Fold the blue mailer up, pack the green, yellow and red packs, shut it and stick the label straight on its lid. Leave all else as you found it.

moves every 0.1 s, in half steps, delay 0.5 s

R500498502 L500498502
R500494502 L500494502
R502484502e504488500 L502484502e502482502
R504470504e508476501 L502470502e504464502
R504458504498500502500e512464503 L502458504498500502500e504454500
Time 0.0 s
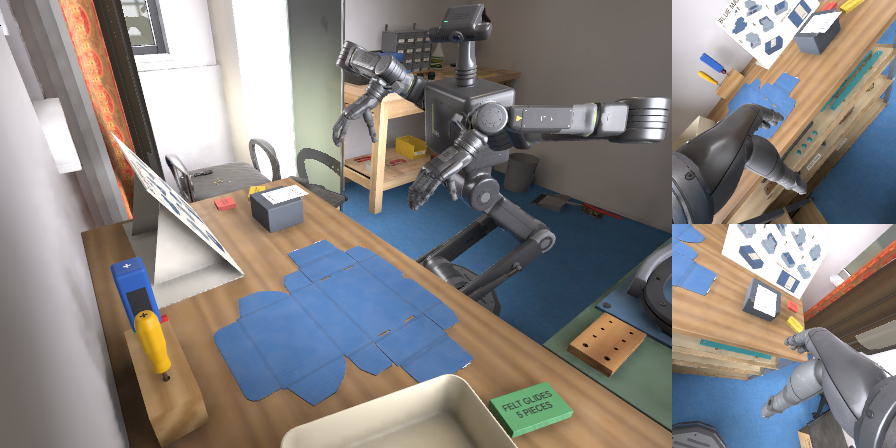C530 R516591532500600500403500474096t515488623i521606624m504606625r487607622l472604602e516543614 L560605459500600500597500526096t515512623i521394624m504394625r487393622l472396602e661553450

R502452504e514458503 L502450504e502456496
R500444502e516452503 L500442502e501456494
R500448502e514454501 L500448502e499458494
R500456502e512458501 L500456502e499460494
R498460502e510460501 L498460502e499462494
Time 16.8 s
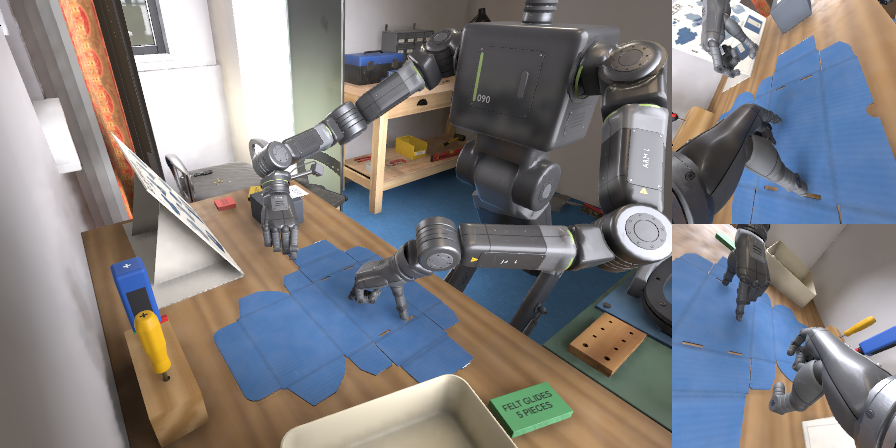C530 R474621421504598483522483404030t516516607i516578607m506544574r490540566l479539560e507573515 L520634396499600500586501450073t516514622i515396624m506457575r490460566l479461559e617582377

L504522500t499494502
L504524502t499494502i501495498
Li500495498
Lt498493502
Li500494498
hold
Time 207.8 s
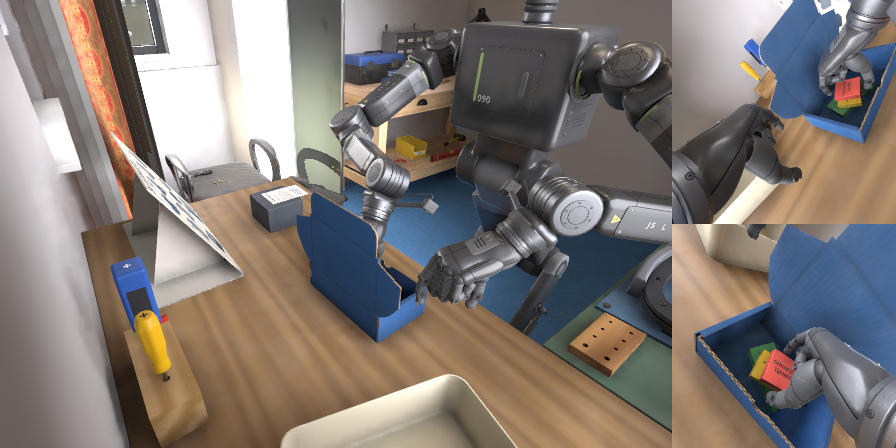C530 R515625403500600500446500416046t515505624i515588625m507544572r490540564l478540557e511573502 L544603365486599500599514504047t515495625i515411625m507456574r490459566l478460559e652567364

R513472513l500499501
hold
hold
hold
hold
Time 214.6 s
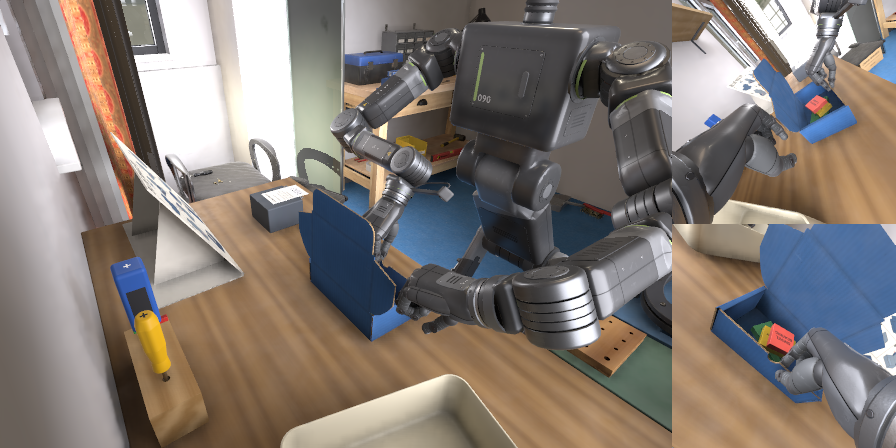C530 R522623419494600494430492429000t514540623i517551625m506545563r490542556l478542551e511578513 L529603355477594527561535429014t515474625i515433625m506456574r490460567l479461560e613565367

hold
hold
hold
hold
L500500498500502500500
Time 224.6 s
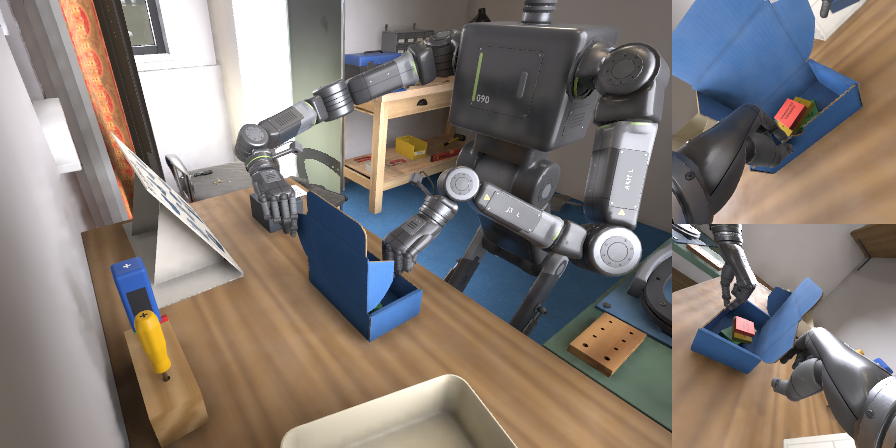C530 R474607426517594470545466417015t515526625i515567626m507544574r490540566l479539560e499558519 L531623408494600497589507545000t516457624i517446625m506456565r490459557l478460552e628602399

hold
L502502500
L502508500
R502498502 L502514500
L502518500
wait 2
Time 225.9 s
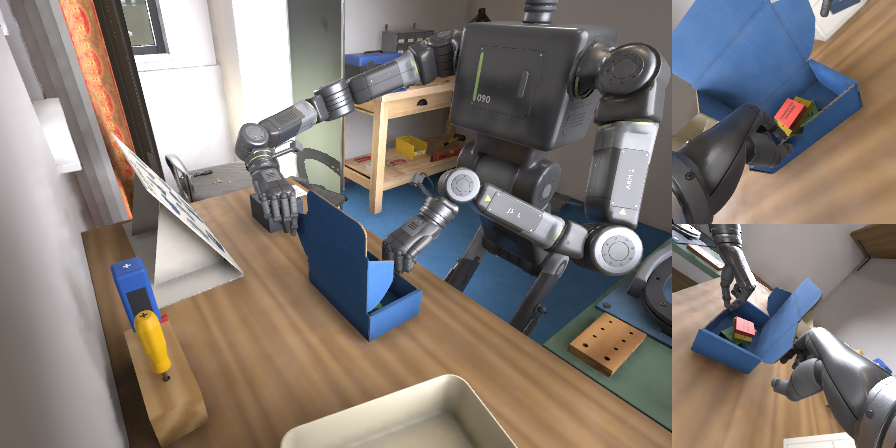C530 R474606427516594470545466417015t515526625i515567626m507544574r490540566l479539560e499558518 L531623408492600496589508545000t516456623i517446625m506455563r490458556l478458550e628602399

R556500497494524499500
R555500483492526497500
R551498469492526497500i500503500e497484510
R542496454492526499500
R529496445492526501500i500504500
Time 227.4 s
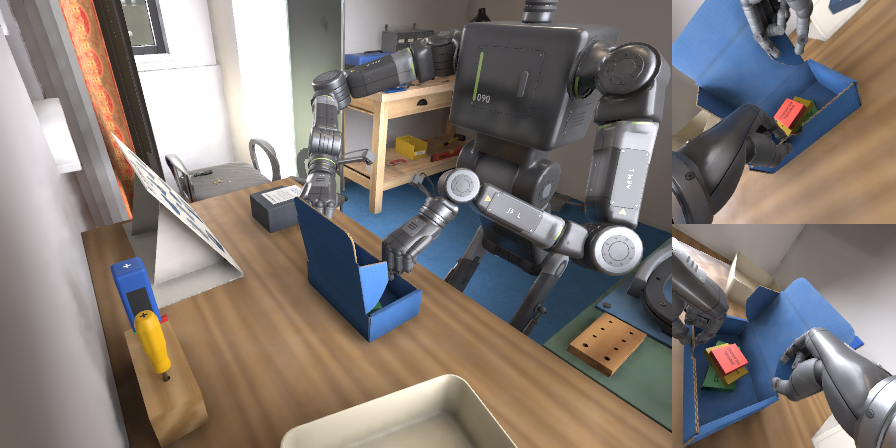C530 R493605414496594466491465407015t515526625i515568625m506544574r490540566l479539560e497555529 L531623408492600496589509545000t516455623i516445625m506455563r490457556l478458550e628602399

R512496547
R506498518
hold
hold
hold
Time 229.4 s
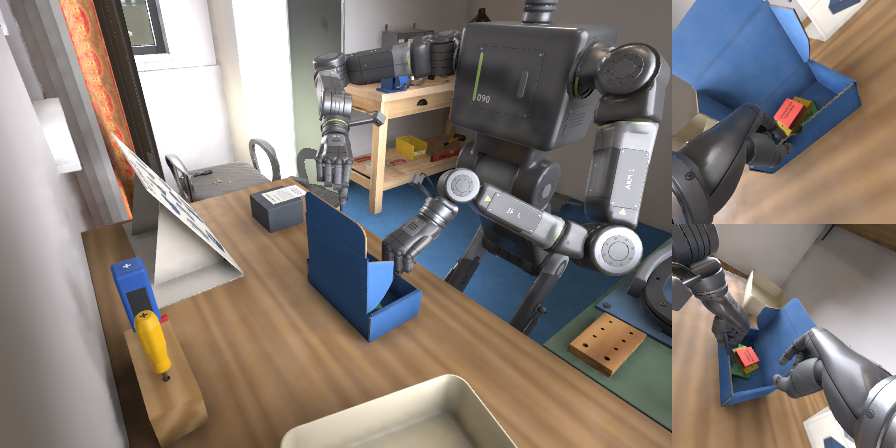C530 R503587432499595469500469405007t515531625i516563625m506544574r490540566l479539560e497544547 L530623408492600496589509545000t516455623i516445625m506455563r490457556l478458550e628602399

R474488438504538500500t500505500i501495500
R475492440504538500500i501495500
R475494440502538500500t501512496i502489496m501500499r500500499l500500499
R475494440502538500500t503528487i505473486m501500497r500500497l500500497
R477494444502536500500t502522491i503480491l501500497e511490419
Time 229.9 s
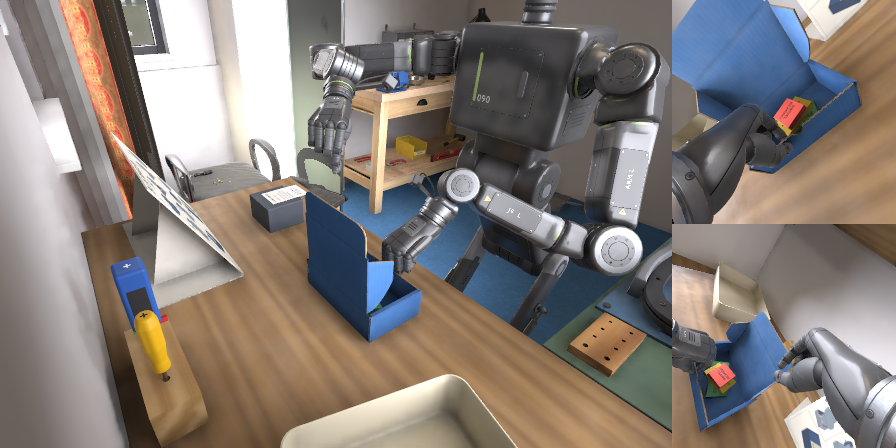C530 R499568423494596472477471407000t515539625i516556626m506544575r490540566l479539560e494535538 L530623408492600496589509545000t516455623i516445625m506455563r490457556l478458550e628602399

R485496463502522502500t501511496i501489496m500500497r500500497l501501497
Rt501503498i500497499m500500497r500500497l501501498
Ri501497499m500500497r500500497l500500498 L502516502
Rt501503498m500500497r500501497l500500498 Lt505462476i510543470
Rr500501499
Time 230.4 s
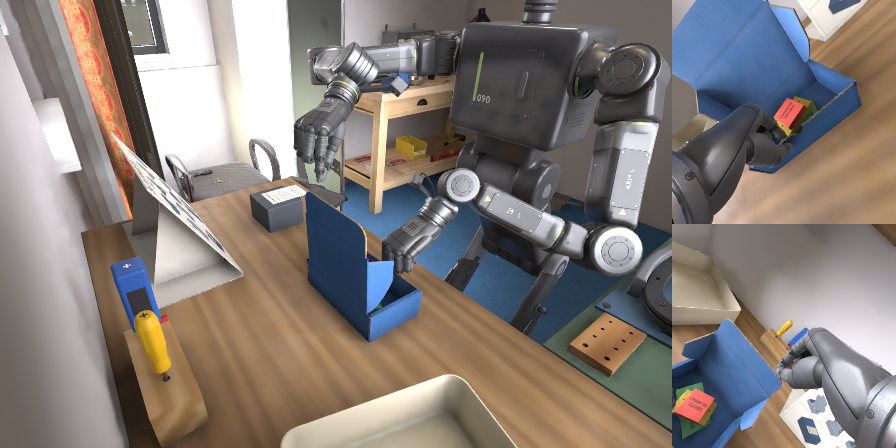C530 R493567409487596477449474418000t515543624i517552625m506544573r490540565l478539558e494535517 L530623408492600496589509545000t516455623i516445625m506455563r490457556l478458550e628602399

hold
R500510500l500500501
R500526500
R500534502i500497499m500500501
R500530502
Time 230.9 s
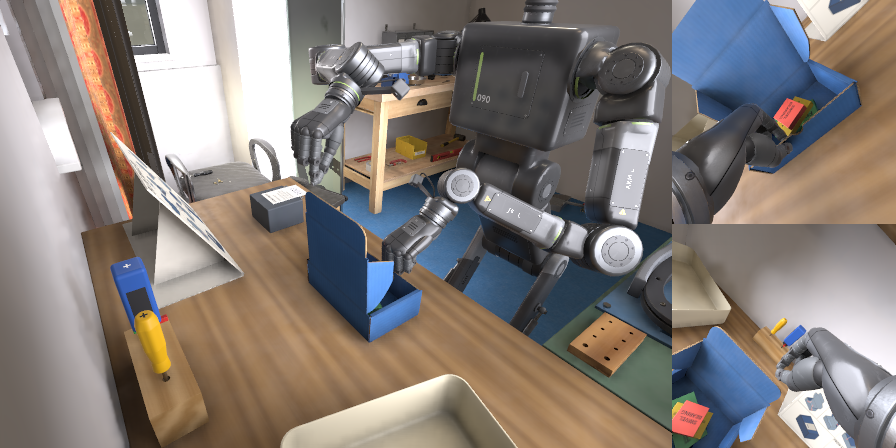C530 R491566405484597480442474423000t514542624i517553626m507544568r490541560l479540554e495534511 L530623408492600496589509545000t516455623i516445625m506455563r490457556l478458550e628602399

R508520505
R519512512
R530508521t501507498i501494498r500500501
R534508523i501493497m500500501r500500502l501500501e497502514
R534510523t501507498m500500502l501499502e497502514
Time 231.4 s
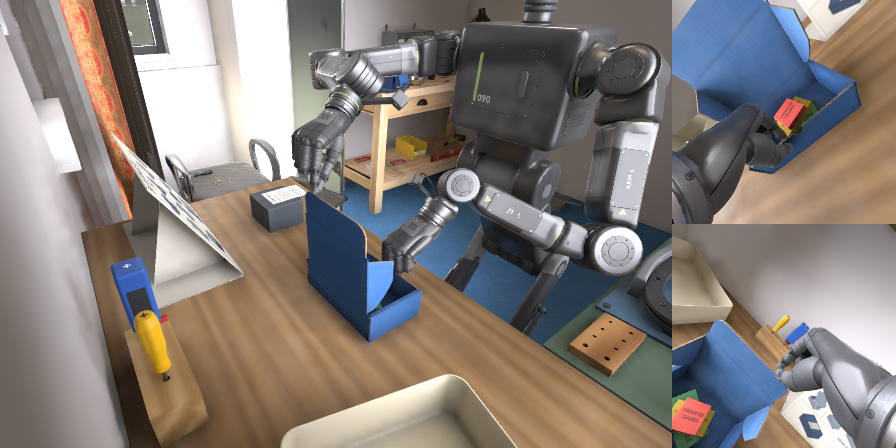C530 R491571405484597480442474423000t514542624i517553626m507544568r490541560l478540555e495537511 L530623408492600496589509545000t516456623i516445625m506455563r490457556l478458550e628602399

R532510523e499504510
R532512523500500500500t501507498i501492498r500500501e499508512
R532516521m500500501e499512512
R532520521t501507498e501512508
R530522521t501508498i501491497e501512508
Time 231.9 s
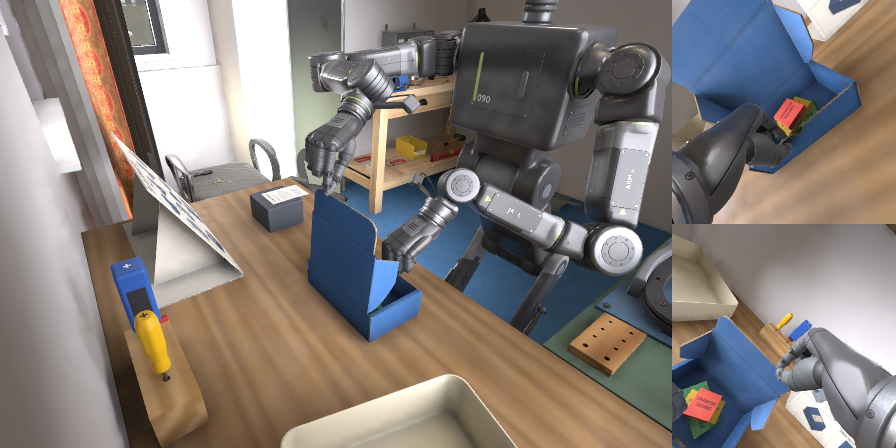C530 R496573409484596479442473423000t514543624i517554626m507544568r490541561l479540555e495539514 L530623408492600496589509545000t516455623i516445625m506455563r490457556l478458550e628602399

R530526521500500500500e501518510
R528528522498500502500e501522512
R519524514498500502500e503516506
R508518505
R500512500
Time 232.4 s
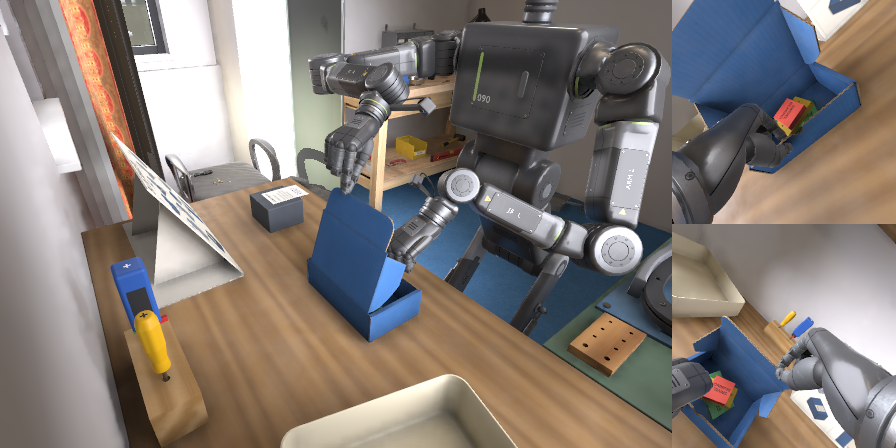C530 R506576415483596478442472423000t514543624i517554626m507544571r490541563l479539557e495540517 L530623408492600496589509545000t516455623i516445625m506455563r490457556l478458550e628602399

hold
hold
R492520497494500505500
R490532495489500509500
R492546497489502509500
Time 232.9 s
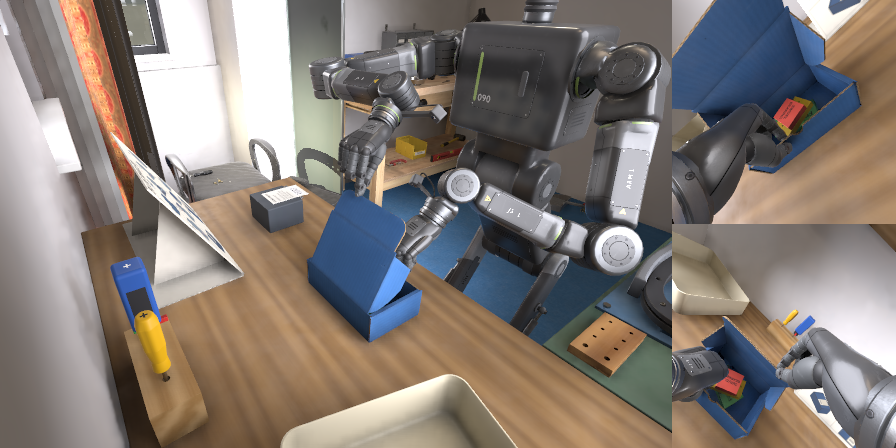C530 R512579419481595476443470424000t514543624i516553626m507544571r490541563l479539557e495543518 L531623408492600496589509545000t516455623i516445625m506455563r490457556l478458550e628602399

R494556499491502507500
R492560497491500507500
R488556495491500507500e509536511
R477548490494500505500
R465542485t501509497i501492497
R458534480t502510497i502491497
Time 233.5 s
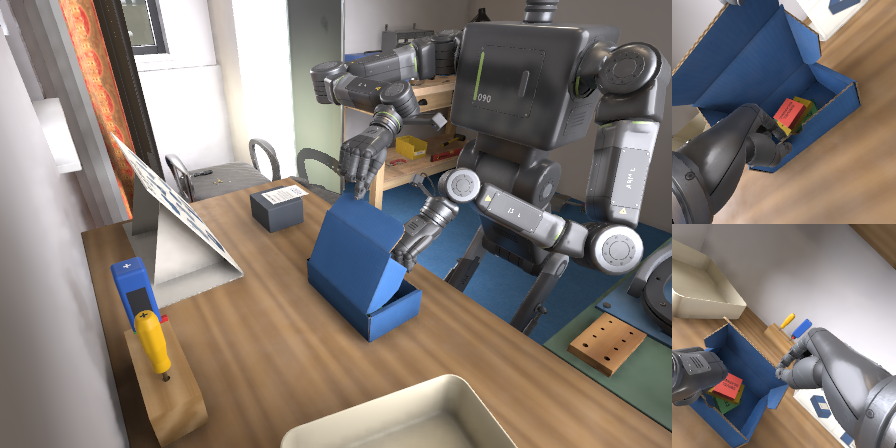C530 R511582419477592470444462426000t515543624i517552626m507544571r490541563l479539557e496548520 L531623408492600496589509545000t516455623i516444625m506455563r490457556l478458550e628602399

R458532478t502512496i502490496m500500499
R458526474t503513495i502488495r500500499
R457522472t503514495i502487495l500500499e501498484
R470512481t503515494i502486494 Lt504463477i510544469
Rt503516494i502485494m500500499l500501499
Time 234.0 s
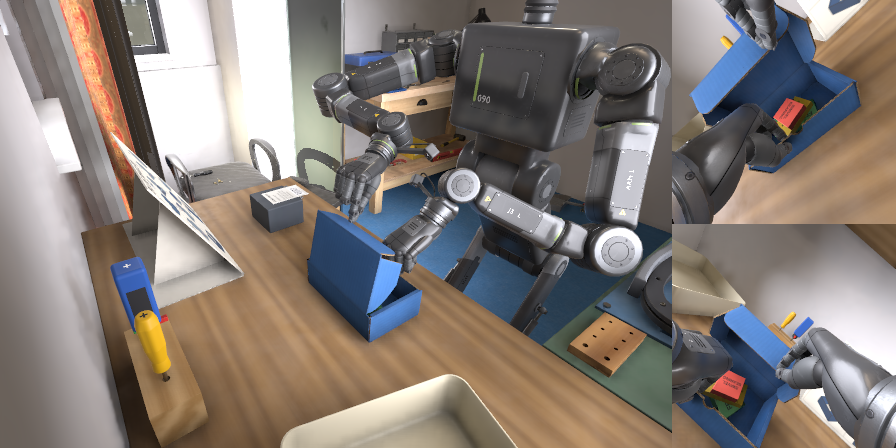C530 R507594417473589464446455429000t514543624i516552626m507544571r490541563l479539557e497556523 L531623408492600496589509545000t516455623i516444625m506455563r490457556l478458550e628602399

R496502498t503513495i502488495m500500497r499501498l500501498 L502516500
Rt502504498i501498499m500500497r500500497l501501498
R502502502t502503498r500500498l500500498
R519502514t502498499i500503500m500500501r500500501l501500500
R537502531t501489500i498512501m500500505r500500502l500499504
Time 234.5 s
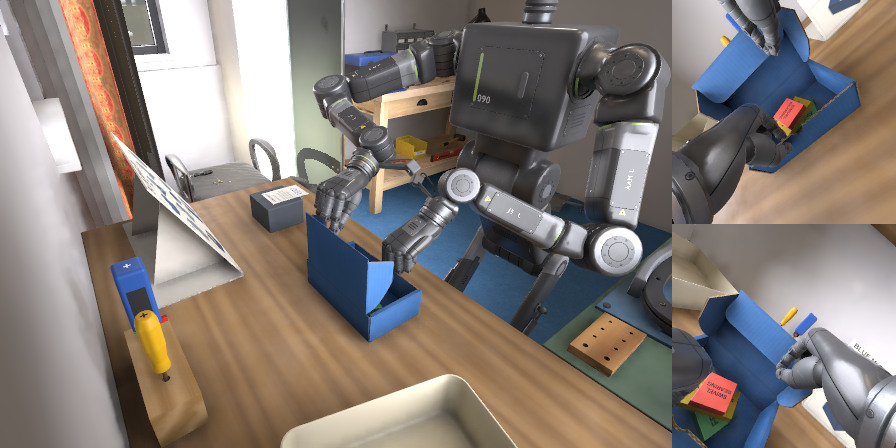C530 R498600411473589464446455429000t513543624i517552625m507544570r490541562l479539556e498556520 L531623408492600496589509545000t516455623i516444625m506455563r490457556l478458550e628602399

R546498542502502498500t501483500i498517501m500500506r500499506l500499503
R548488546506502495500t500485500i498516500m500500505e498494520
R548474546511500493500i498511499r500500502l500500502e491478515
R544458542517500488500t500497500i498507499r500500501e488464503 L502514500
R528440520521500484500i499502500e485448485 L502506500
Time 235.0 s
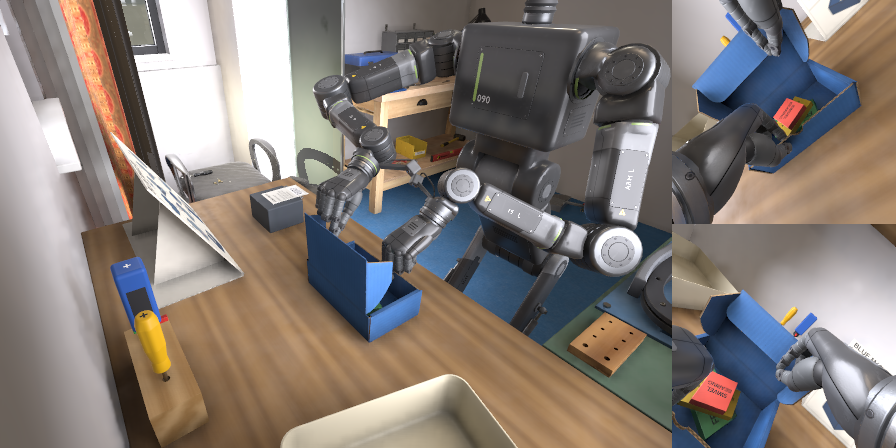C530 R500600412473589464446455429000t514541624i517553625m507544567r490541560l479540554e498557521 L531623408492600496589509545000t515455623i516445625m506455563r490457556l478458550e628602399

R510424495524500482500i500498501l500500501 L504500500
R500426476528500479500i501497501 L510498503
R499444468528502477500t500501500 L519498506
R499464464526504478500 L525498510
R498482460526506478500l501500501 L527498512
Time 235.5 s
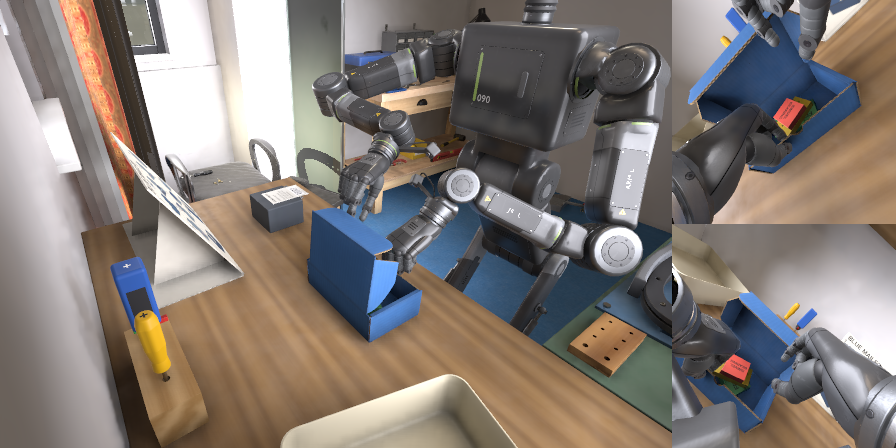C530 R512595425477593470443463427019t515524624i514572625m507544574r490540565l478539558e497555526 L531623408492600496589509545000t515455623i516444625m506455563r490457556l478458550e628602399

R496496456526506478500 L525498512
R494500454526506478500 L523498512
R494502454526506478500 L523500512
R494502454526506478500 L521498510
R492504457526506480500e532480427 L513498507
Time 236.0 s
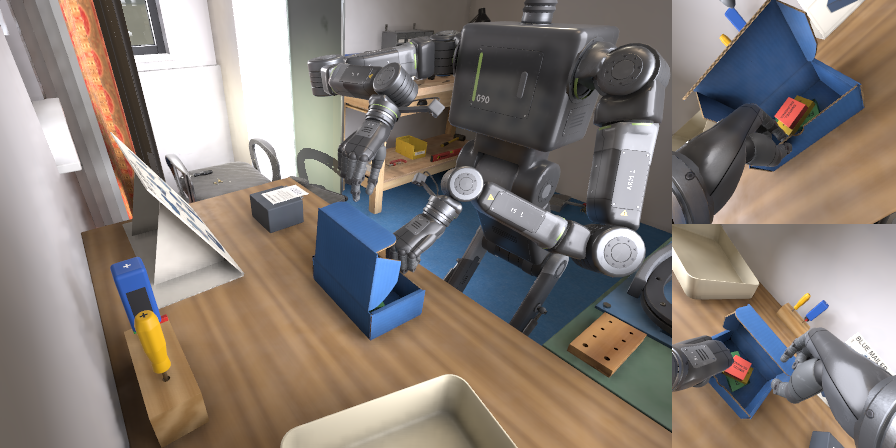C530 R513581420495600493438492422018t515524624i515571626m507544574r490540566l478539559e495540514 L534623409494600497589507545000t515455623i516445625m506455563r490457556l478458550e630602399

R492504459524506482500e536484431 L506498503
R496502476515504489500
R499498494504502496500
hold
R500498504 Lt506463476
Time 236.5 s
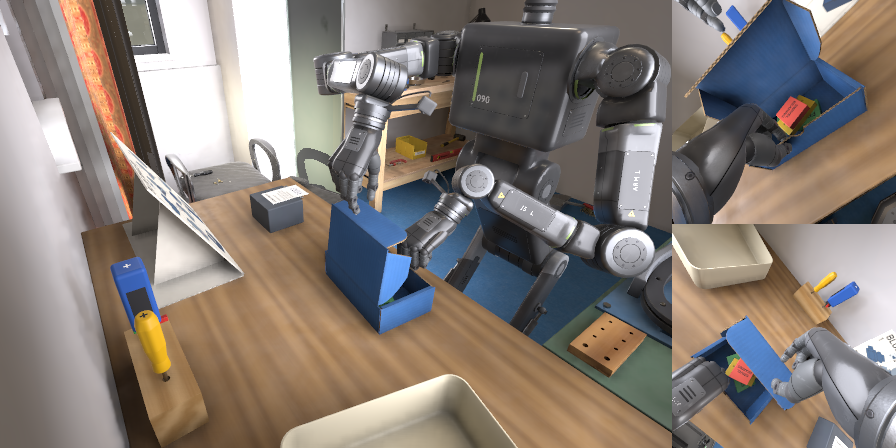C530 R512581409517597518435525428018t515524624i515570626m507544574r490540566l479539560e500537495 L539623411493600497589507545000t515455623i516445625m506455563r490457556l478458550e635603400

hold
hold
R502498504 L500500502
L498500504
hold
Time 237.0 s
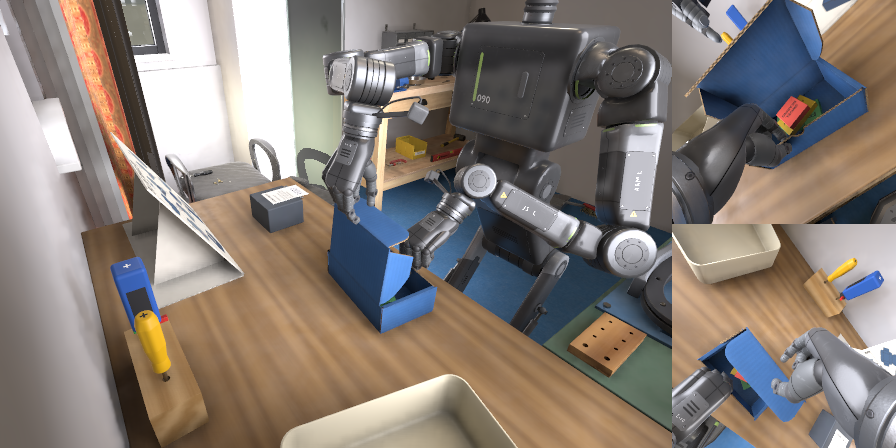C530 R512581403527592529437539433018t515524624i515570626m507544574r490540566l479539560e505534485 L540623411493600497589507545000t515455623i516445625m506455563r490457556l478458550e636603400

hold
hold
R495496510504512496500 L500498502t503479490i505525488
R488496519507522491500 L500496502t500499500i500501500
R489496515505518493500 Lt500501500i500499500
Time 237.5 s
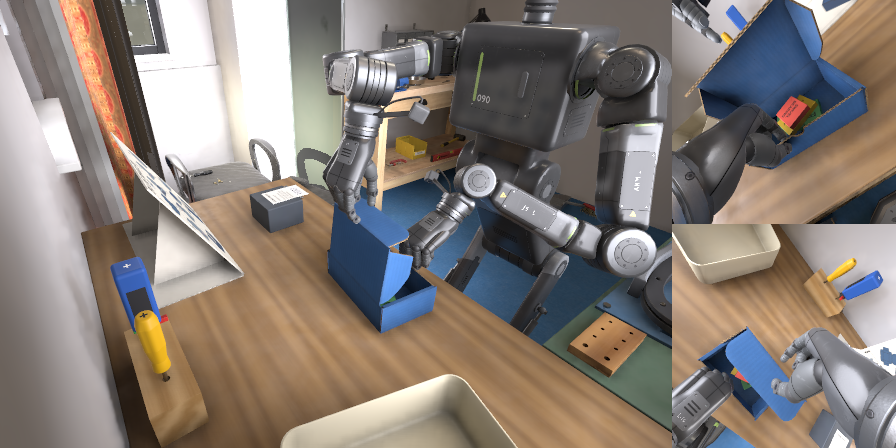C530 R512582403526592528436538433018t515524624i515570626m507544574r490540566l479539560e505535485 L540623412493600497589507545000t515455623i516445625m506455563r490457556l478458550e636603400

L500492502i500498500
L502464502t500501499i500498499
L504438496502502500500t500501499i500498499
L519450460506510497500t500511500i499492500m500501504r500501504l501501503e510476453
L535480423510520497500i499493501l500501503e556458427
L547494399512526497500t500508501i499497501m500501508r500502506l501502506e581446418
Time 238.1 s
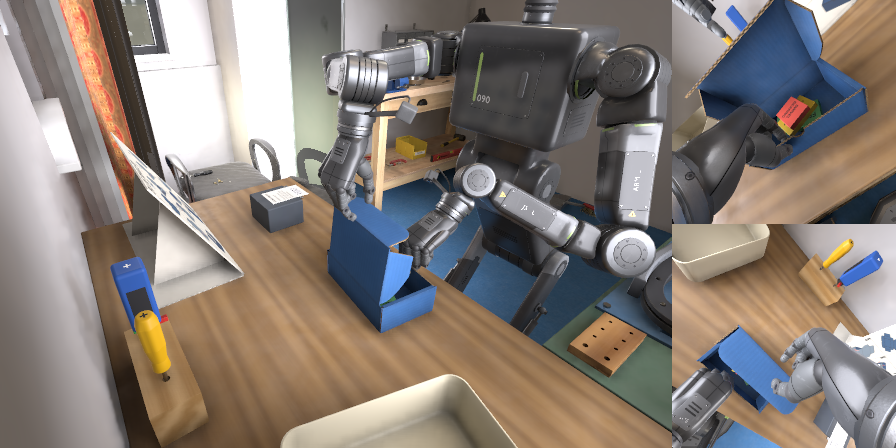C530 R510581405532590528432543441018t515524624i515570626m507544574r490540566l479539560e505535486 L540623412494600497589507545000t515458624i516444626m506455563r490457556l478458550e635603400

L547498397514528497500m500500505r500500504l500501503
L533500399514528495500m500499504r500499503
L512502405516530495500t500501500m500500502r500500502l500500502
L475508418516532497500m500500502
L441514429516532497500m500500502
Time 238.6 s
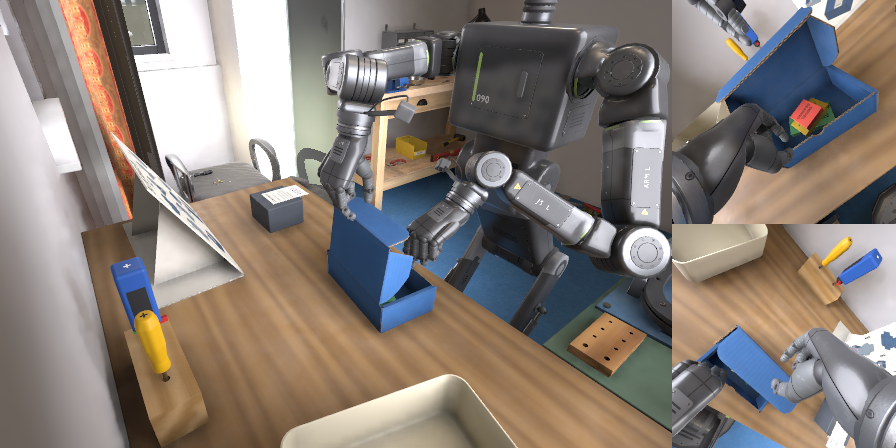C530 R510581406533590528431543442018t515524624i515570626m507544574r490540566l479539560e505535485 L543614404495600501592504539006t515467623i515436625m506456566r490458559l478459553e638598392

L420518439516534497500m500500502r500501501l501500501
R500498504 L413518446516534497500l501500501
L418520457516532497500m500500501r500500501
L425518471514528497500r500500501l500501501
L446512485508520497500
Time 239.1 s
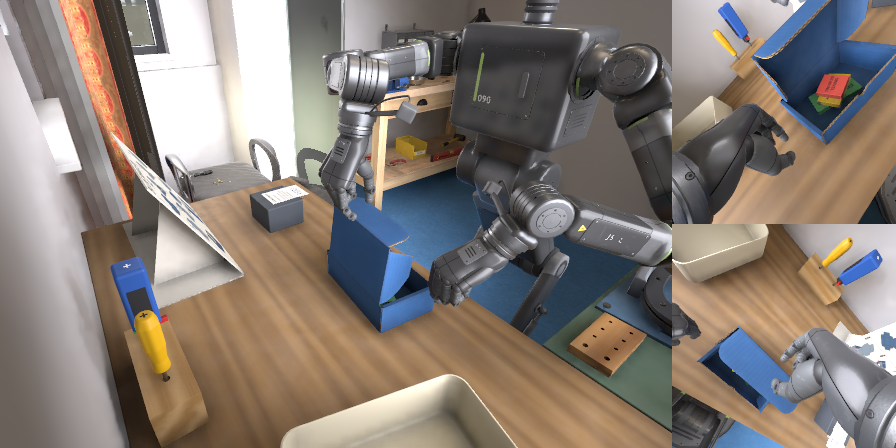C530 R511581405533590528431543442018t515524624i515570626m507544574r490540566l479539560e505535486 L548615378501599514599497513009t515470624i515436626m506456572r490459564l478460558e647584376

hold
L498500500498502500500
hold
L502498502
hold
